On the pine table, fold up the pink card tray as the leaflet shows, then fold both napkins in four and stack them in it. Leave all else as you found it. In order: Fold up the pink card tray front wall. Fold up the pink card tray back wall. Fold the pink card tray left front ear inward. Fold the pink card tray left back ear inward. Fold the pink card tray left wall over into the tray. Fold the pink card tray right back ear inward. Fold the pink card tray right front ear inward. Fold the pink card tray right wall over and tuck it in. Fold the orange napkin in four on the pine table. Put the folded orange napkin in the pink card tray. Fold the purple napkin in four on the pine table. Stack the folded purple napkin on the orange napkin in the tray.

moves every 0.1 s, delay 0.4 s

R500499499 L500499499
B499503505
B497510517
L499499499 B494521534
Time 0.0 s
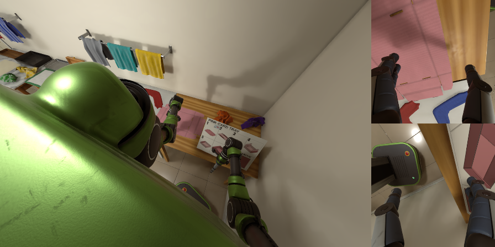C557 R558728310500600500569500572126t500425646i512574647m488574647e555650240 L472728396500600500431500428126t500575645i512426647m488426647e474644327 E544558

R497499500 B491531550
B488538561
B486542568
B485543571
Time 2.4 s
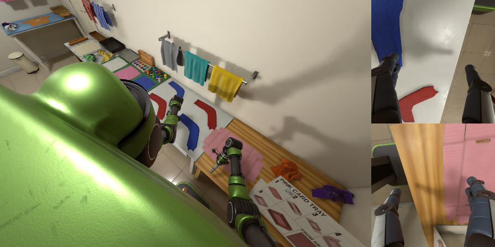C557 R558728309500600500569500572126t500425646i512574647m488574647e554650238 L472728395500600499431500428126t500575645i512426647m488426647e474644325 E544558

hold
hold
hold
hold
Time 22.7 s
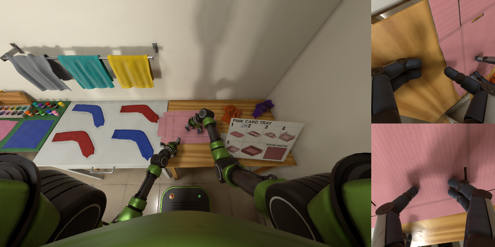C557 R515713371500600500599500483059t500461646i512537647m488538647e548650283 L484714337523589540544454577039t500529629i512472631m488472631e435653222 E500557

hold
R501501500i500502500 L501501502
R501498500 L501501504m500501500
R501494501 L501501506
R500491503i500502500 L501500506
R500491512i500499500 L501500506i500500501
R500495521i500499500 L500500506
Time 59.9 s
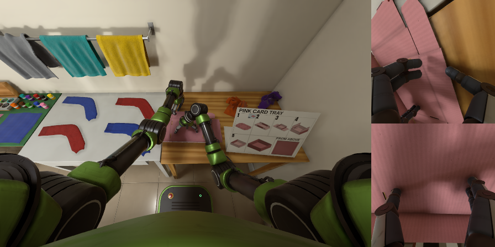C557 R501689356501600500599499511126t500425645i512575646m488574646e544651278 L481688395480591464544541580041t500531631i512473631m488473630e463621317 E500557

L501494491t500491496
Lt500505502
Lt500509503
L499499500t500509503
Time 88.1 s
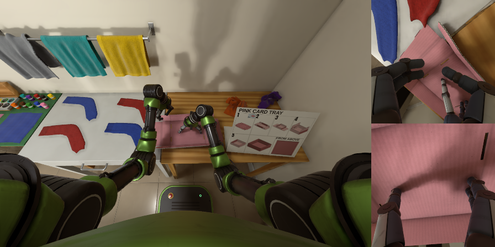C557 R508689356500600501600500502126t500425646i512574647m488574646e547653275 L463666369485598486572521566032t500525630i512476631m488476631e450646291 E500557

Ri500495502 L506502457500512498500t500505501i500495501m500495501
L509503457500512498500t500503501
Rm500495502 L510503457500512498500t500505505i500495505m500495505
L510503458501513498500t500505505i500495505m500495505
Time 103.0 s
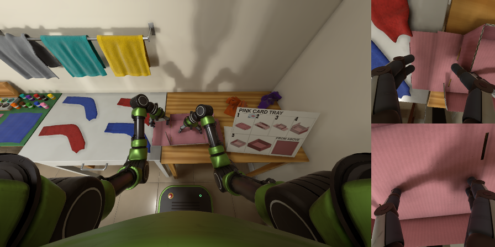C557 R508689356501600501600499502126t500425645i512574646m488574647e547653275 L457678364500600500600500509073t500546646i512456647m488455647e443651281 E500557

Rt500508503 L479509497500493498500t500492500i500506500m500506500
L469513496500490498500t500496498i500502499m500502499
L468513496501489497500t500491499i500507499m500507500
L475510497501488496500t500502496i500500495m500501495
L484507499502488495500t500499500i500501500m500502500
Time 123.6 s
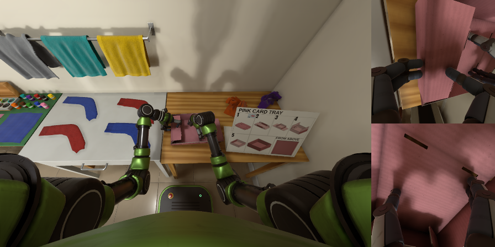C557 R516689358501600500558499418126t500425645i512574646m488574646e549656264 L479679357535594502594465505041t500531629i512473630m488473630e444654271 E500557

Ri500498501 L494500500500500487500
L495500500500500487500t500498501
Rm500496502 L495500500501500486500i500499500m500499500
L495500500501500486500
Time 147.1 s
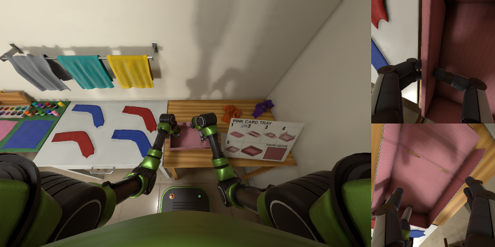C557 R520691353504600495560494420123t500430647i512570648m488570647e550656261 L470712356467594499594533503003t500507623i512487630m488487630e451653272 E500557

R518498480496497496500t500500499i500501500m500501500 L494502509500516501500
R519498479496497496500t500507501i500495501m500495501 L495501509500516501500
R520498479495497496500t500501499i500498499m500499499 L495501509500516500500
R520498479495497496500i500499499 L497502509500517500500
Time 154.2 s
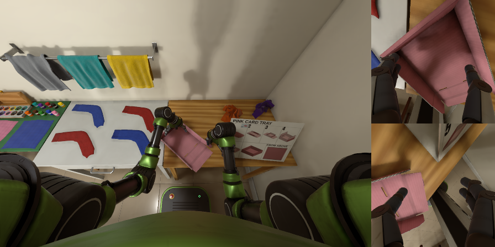C557 R548688324523595478568468433105t500439646i512561647m488561646e555657243 L483696358495600499598506517126t500575646i512426647m488426647e450653273 E500557

hold
hold
L499499498
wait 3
R501501506499504499500t500502500i500497500m500497500 L500509498
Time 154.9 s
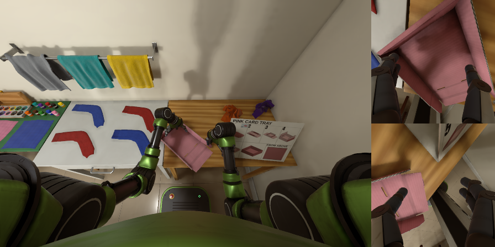C557 R548688324523595478568468433105t500439646i512561647m488561646e555657243 L483696358495600498598505518126t500575646i512426647m488426647e450653273 E500557

R502502512498508499500t500505501i500496501m500496501 L501519498501500499500
R503503518498512498500t500503500i500497500m500496500 L502528497
R503504520498514498500t500503500i500497500m500497500 L502531498
R503504520498514498500t500510501i500492501m500492501 L502531497501500498500
R503505519498513498500t500504500i500496500m500496500 L501530497
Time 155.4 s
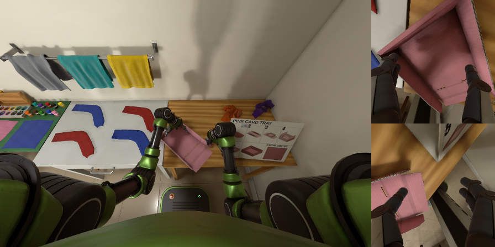C557 R548688325523595478567468433105t500439646i512561647m488561646e555657244 L483696358495600498598505518126t500575646i512426647m488426647e450653272 E500557

R502511513499509499500t500506500i500495500m500495500 L501526497
R501518507t500513499i500490500m500489500 L500522498
R500523502500502500500t500498499i500500499m500501499 L500518499
R500525500m500503500 L500515499
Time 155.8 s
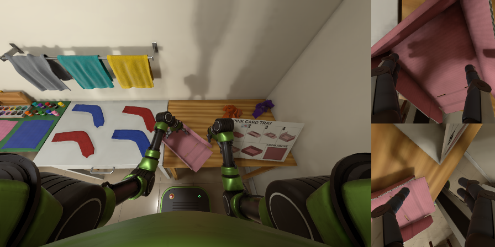C557 R549690331521593471555465424091t500446646i512554647m488554647e554657253 L484707357497600499598504518126t500575646i512426647m488426647e449654270 E500557

R500526499
R500526499i500503500
R500519500 L500509498
Lt500499500m500501500
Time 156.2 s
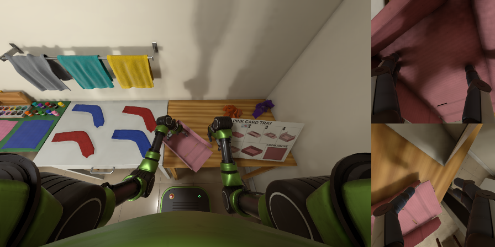C557 R549695334520593469550463422079t500452646i512549647m488548647e554657254 L484714357498600500598502518126t500576645i512426647m488426647e449654270 E500557

R500504500
Lt500499500
L499508498i500502501m500502501
hold
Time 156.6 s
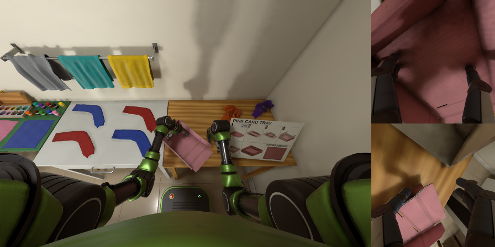C557 R549703335519593469550463421089t500446645i512553647m488553647e554657253 L484714358499600501598501518126t500576645i512425646m488425646e449654271 E500557

Lt500498501m500503501
hold
R500500501 Li500503501m500503501
Lt500498502
Lm500503502
hold
Lm500504502
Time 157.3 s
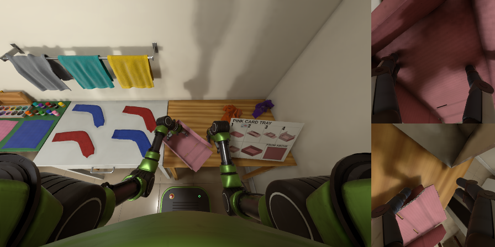C557 R549703335519593469550464421090t500446645i512553647m488553647e554657253 L484714358499600500598501518126t500576645i512425646m488425646e449654271 E500557

Li500503501
Lt500497501
R498499497
R495499491
R492499485500499500500
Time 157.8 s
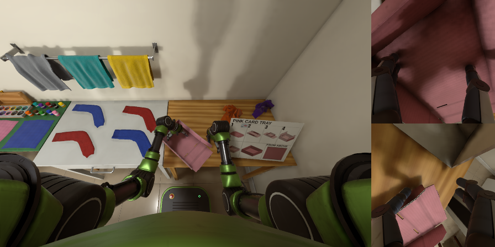C557 R549703335519593469550464421090t500446645i512553647m488553647e554657253 L484714358499600501598501518126t500576646i512426646m488425647e449654271 E500557

R490499481500497500500 Lt500497501
R489499481500495500500
R487499482500494500500 Li500503502
R484499484500493500500 Lm500505501
R482499486500493500500 Li500504502
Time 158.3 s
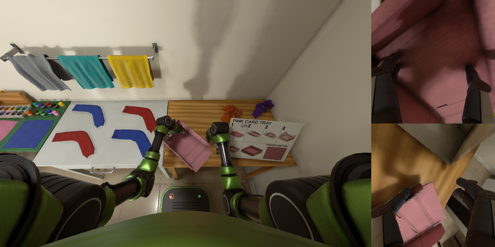C557 R547703331520593470551464422090t500446645i512553647m488553647e554657250 L484714358499600500598501518126t500576645i512426646m488425647e449654271 E500557

R480499489499493500500
R478499493499493500500 Lt500496501
R476499497500493500500t500500501
R476499502500493500500 Lm500504502
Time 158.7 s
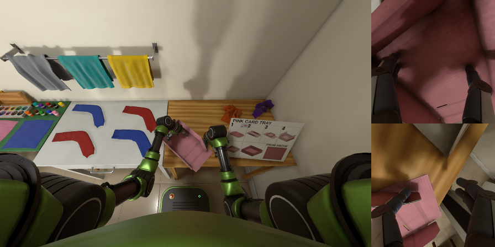C557 R543703326522593471556464426090t500446645i512553647m488553647e555657245 L484714358499600500598501518126t500576645i512425647m488426646e449654271 E500557

R476499505500493500500 Lt500496502
R477499509500493500500
R477500512500493500500
R479500515500493500500
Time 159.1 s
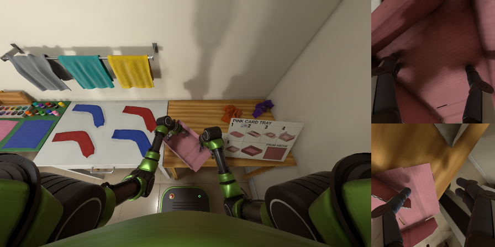C557 R536702324524593472561463430090t500446646i512553647m488553647e555657245 L484714358499600501598501518126t500576645i512425647m488426646e449654271 E500557

R481500518500493501500t500500499 Lt500496502
R483500520500493501500 Li500505501m500505502
R485500522500493501500
R488500524500493500500
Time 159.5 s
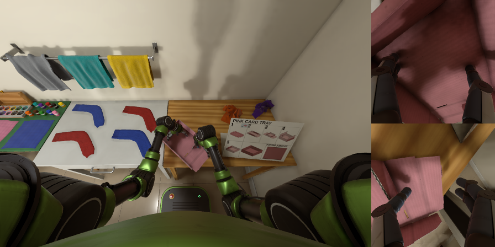C557 R529702327527593474566463434089t500446646i512553647m488553647e554657249 L484714358499600501598501518126t500576645i512426647m488426646e449654271 E500557

R491500526500494500500 Lt500495502
R494500527500494500500t500499500
R497501528500493500500
R501501528500493500500 Lt500495503
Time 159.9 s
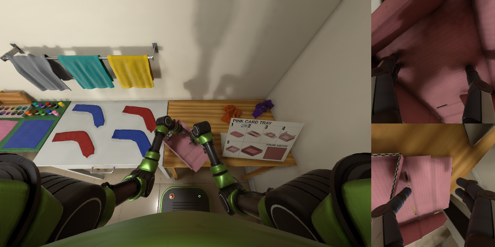C557 R523702335528593477571463440089t500447645i512553647m488553647e551657257 L484714358499600500598501518126t500576645i512426646m488426646e449654271 E500557

R504501529500493500500t500499500 Li500504502
R507501528500493500500
R507501523
hold
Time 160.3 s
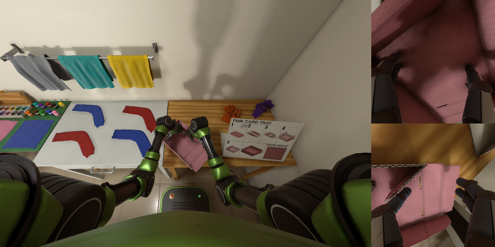C557 R522703343530593479576463446089t500446645i512553647m488553647e548655265 L484714358499600500598501518126t500576645i512426646m488426646e449654271 E500557

R501499502
R496498490501502500500
R494496480501504500500 Lt500495501
R494495475500506500500
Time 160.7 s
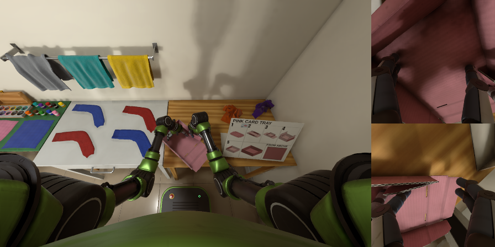C557 R524703351531593480579463451090t500446645i512553647m488553647e547654272 L484714358500600500598500518126t500575646i512426647m488426646e449654270 E500557

R496493472500507500500 Lt500494501
R499492472500507500500 Li500504502
R502490471500507500500
R505487472500507500500
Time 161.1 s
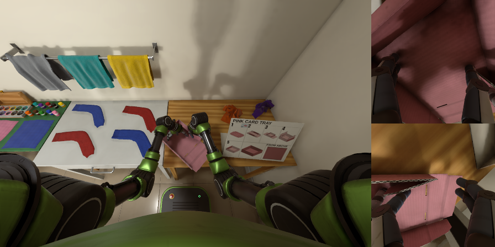C557 R523702347531593480577463448090t500446645i512553647m488553647e547655268 L484714358499600500598501518126t500575645i512426647m488426646e449654271 E500557

R508484473499507500500 Lm500505503
R510480475499507500500
R510477477499506500500 Lt500495503
R507475479
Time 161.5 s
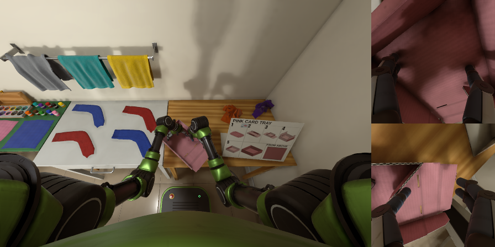C557 R523699338529593478573464442090t500446645i512553647m488553647e549656261 L484714358499600500598501518126t500575645i512426647m488426646e449654271 E500557

R503479480500501500500t500499500i500501500m500502500 Li500504501m500506502
R498487479500497500500
R494494477500494501500t500498500i500502500m500503500 Lm500505501
R491499472500491501500i500502500 Lm500505501
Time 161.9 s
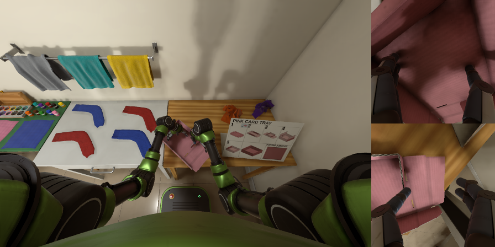C557 R525692330527593476569464438090t500446645i512553647m488553647e552657255 L484714358499600500598501518126t500575645i512426647m488426647e449654271 E500557

R489500467501489501500t500497500i500503500m500503500
R487501462501488501500
R486501459501487502500t500497500i500503500m500503500
R486501457500487502500 Lt500494502
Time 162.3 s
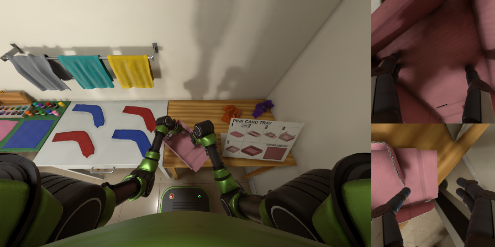C557 R524689323528593477572464441093t500444645i512554647m488555647e554657250 L484714358499600500598501518126t500575645i512426647m488426647e449654271 E500557

R486502458500486502500t500497500i500503500m500502500
R487502460500487502500t500498500
R488501465501488502500t500497500i500503500m500503500
R490501470501491502500
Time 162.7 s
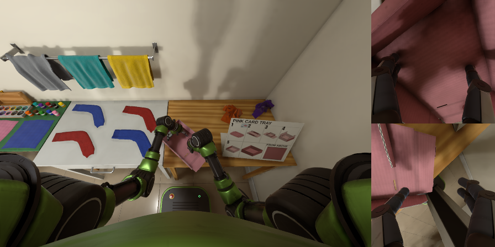C557 R520689312529594482579466449098t500442646i512557647m488557647e557657243 L484714358499600500598501518126t500575645i512426647m488426646e449654271 E500557

R493501478500493501500 Lt500494503
hold
R498500495
hold
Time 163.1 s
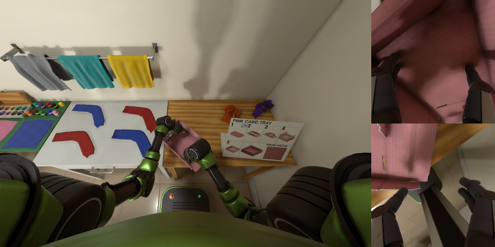C557 R516689299530595488587468462104t500439646i512560647m488560647e565656234 L484714358499600501598501518126t500575645i512426646m488426646e449654271 E500557

hold
hold
R499509500
R498519499 Lt500494502
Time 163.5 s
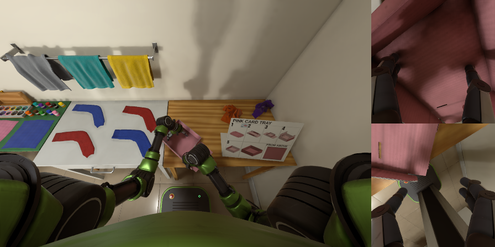C557 R515690296530595488588468465105t500438646i512560647m488561647e567655233 L484714358499600501598501518126t500575646i512426646m488426646e449654271 E500557

R498526499
R499528499
R500528499
R501526500
R506519503
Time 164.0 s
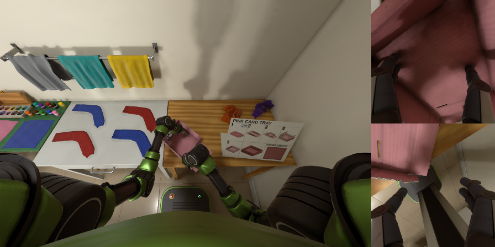C557 R514694295530595488588468465105t500438646i512560647m488561647e567655232 L484714358499600501598501518126t500575646i512426646m488426646e449654271 E500557

R512510508 Lm500506502
R516503512500501500500 Li500504502
R517500514
R517500516500502500500
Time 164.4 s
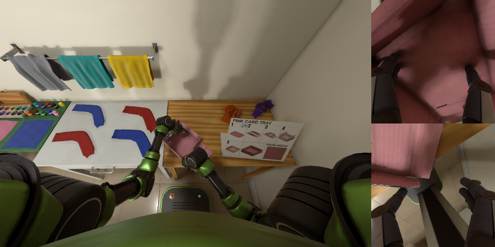C557 R514702295530595488588468465105t500438646i512561647m488561647e568655231 L484714358499600501598501518126t500575645i512426646m488426646e449654271 E500557

R516499518
R514499521
R511499523500502500500t500501500
R507499524
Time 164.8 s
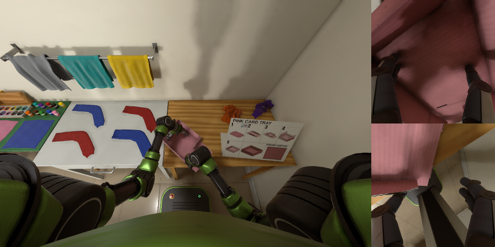C557 R520703299529595488588468464106t500438645i512561647m488561647e567655229 L484714358499600501598501518126t500575645i512426647m488426646e449654271 E500557

R503499525 Lm500505503
R499499525501502500500
R495500524
R492500524 Lm500506502
